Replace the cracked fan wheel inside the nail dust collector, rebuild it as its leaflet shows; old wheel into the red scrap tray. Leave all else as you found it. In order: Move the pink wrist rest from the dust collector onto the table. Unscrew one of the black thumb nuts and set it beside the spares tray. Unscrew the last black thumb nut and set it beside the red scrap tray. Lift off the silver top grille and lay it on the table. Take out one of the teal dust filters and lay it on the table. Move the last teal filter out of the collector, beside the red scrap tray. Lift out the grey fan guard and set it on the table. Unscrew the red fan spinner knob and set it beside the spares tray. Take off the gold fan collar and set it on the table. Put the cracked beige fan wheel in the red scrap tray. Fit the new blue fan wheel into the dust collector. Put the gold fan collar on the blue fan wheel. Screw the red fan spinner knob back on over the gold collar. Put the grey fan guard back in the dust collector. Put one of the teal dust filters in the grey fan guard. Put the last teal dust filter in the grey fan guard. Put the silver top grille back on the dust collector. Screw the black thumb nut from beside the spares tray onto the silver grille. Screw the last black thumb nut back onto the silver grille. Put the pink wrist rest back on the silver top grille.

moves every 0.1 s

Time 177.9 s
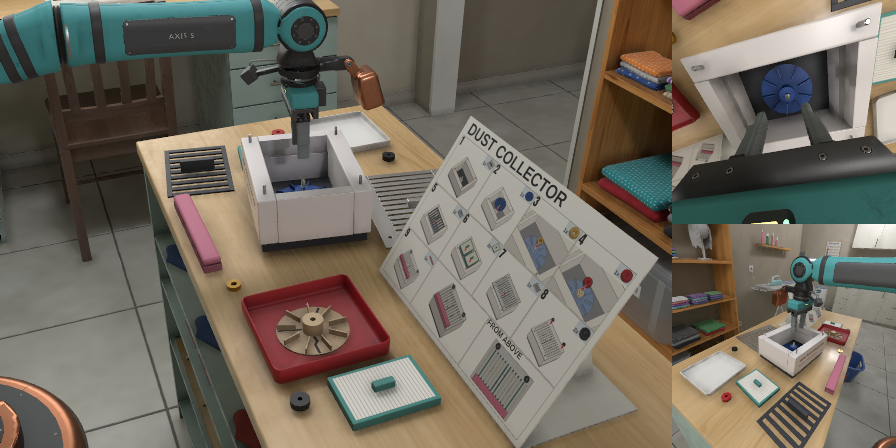C532 R487658559500600500478500597044

R468486432500500500497
R463496424
R462502420
R463506423
R466509428
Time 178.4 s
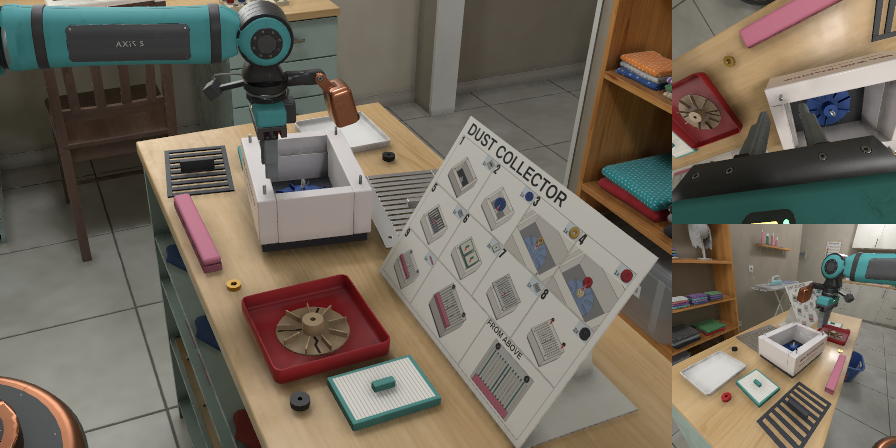C532 R474655532500600501478499598041

R471516440
R476526451
R480541459
R482553464
R484555468
